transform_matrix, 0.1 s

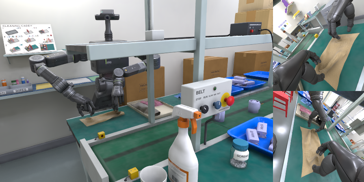R 432 -354 44, 6 9 -99, 55 83 11, 41, tips 15 19 124, 23 75 125, 6 74 125, -10 41 65, -22 39 60. L 448 -171 47, 7 -4 -100, -86 51 -8, 38, tips 15 -20 125, 23 -73 125, 6 -74 125, -10 -40 66, -21 -39 60. Base. Camera 1482 -620 461, -83 49 -27, 51 86 -5
right matrix: -0.831 0.553 0.058 0.432 0.556 0.826 0.088 -0.354 0.001 0.105 -0.994 0.044; gripper: 0.041; thumb: 0.015 0.019 0.124; index: 0.023 0.075 0.125; middle: 0.006 0.074 0.125; ring: -0.010 0.041 0.065; little: -0.022 0.039 0.060
left matrix: -0.511 -0.857 0.072 0.448 -0.860 0.509 -0.038 -0.171 -0.004 -0.082 -0.997 0.047; gripper: 0.038; thumb: 0.015 -0.020 0.125; index: 0.023 -0.073 0.125; middle: 0.006 -0.074 0.125; ring: -0.010 -0.040 0.066; little: -0.021 -0.039 0.060
base: 0.000 0.000 0.000

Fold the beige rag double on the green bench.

right matrix: -0.831 0.549 0.087 0.438 0.556 0.821 0.126 -0.347 -0.002 0.153 -0.988 0.035; little: -0.022 0.039 0.059
left matrix: -0.511 -0.850 0.129 0.465 -0.860 0.506 -0.071 -0.177 -0.005 -0.147 -0.989 0.037; thumb: 0.015 -0.020 0.124; little: -0.021 -0.039 0.059
